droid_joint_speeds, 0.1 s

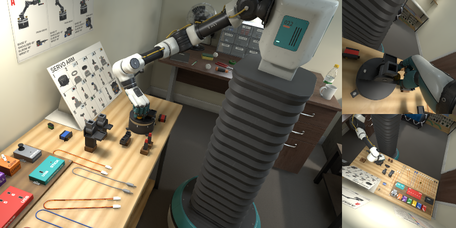R joints -2 50 78 88 -86 -100, 299 -448 96, 0 1 -100, 5 100 1, 1, tips 3 35 124, 27 58 126, 7 45 69, -10 41 61, -21 40 56. Torso joints 450. Base. Camera 1099 75 758, -76 -35 -55, -51 84 17

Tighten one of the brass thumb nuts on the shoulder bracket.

[0.00, 0.00, 0.00, 0.00, 0.00, 0.00, 1.00, 0.009, -0.001, -0.005, 0.000, 0.000, 0.000, 0.000, 0.000, 0.000, 0.000, 0.000, 0.000, 0.000, 0.000, 0.000, 0.000, 0.000, 0.000, 0.00]
